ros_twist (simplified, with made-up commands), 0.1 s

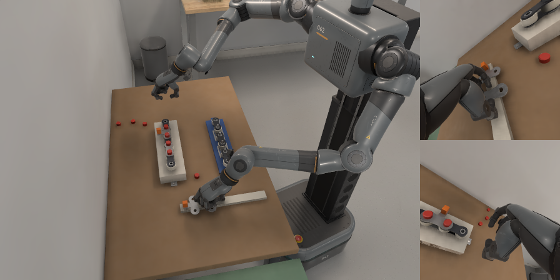R 620 -366 153, 0 -1 -100, 90 -44 0, 16, tips 17 24 107, 26 69 109, 6 44 75, -13 40 66. L 644 113 15, 0 0 -100, -100 9 0, 15, tips 17 -24 108, 26 -68 109, 6 -44 74, -13 -40 66. Base. Camera 942 764 1012, -30 -66 -69, -90 43 -2

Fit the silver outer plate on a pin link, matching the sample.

right_twist: {linear: {x: 0.000, y: 0.000, z: 0.000}, angular: {x: 0.00, y: 0.00, z: 0.00}}
right_gripper: {position: 0.016}
right_thumb: {thumb_x: 0.000, thumb_y: 0.000, thumb_z: 0.000}
right_index: {index_x: 0.000, index_y: 0.000, index_z: 0.000}
right_middle: {middle_x: 0.000, middle_y: 0.000, middle_z: 0.000}
right_ring: {ring_x: 0.000, ring_y: 0.000, ring_z: 0.000}
left_twist: {linear: {x: -0.001, y: 0.001, z: -0.007}, angular: {x: 0.00, y: 0.00, z: 0.00}}
left_gripper: {position: 0.005}
left_thumb: {thumb_x: 0.000, thumb_y: -0.048, thumb_z: 0.000}
left_index: {index_x: -0.006, index_y: 0.022, index_z: 0.001}
left_middle: {middle_x: 0.000, middle_y: 0.000, middle_z: 0.000}
left_ring: {ring_x: 0.000, ring_y: 0.000, ring_z: 0.000}
cmd_vel: {linear: {x: 0.000, y: 0.000}, angular: {z: 0.00}}
